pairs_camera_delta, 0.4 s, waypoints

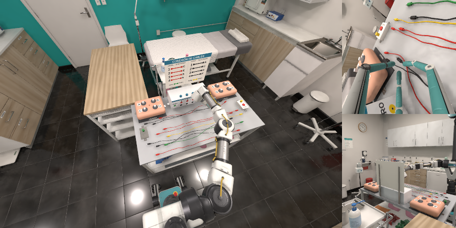R 433 -101 1156, 74 17 65, -61 57 55, 26, tips 0 -20 200, 17 10 200, -17 10 200. Base. Camera 970, 0 -54 -84

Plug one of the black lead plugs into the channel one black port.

position x=+0 y=+3 z=+6 rotation rx=+0.1 ry=-0.2 rz=-0.1 grip=+1 thumb thumb_x=+0 thumb_y=+0 thumb_z=+0 index index_x=+0 index_y=+0 index_z=+0 middle middle_x=+0 middle_y=+0 middle_z=+0 | base forward=+0 left=+0 turn_left=+0.0
